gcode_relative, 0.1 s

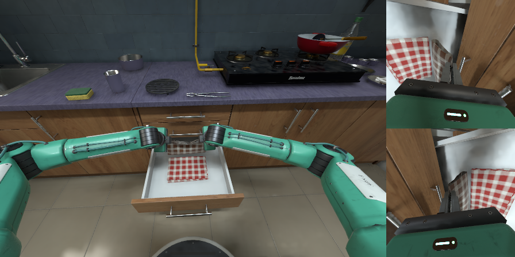R 641 -58 617, 61 14 -78, -78 -8 -62, 4. L 631 133 618, 61 -17 -77, 78 0 62, 5. Base. Head 0 42. Camera 138 0 1158, 74 0 -67, 0 -100 0

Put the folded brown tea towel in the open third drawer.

T1 G91 G1 X2.0 Y-0.1 Z-4.6 A0.0 B0.0 C0.0 S1.2
T2 G91 G1 X1.5 Y0.4 Z-4.9 A0.0 B0.0 C0.0 S6.9
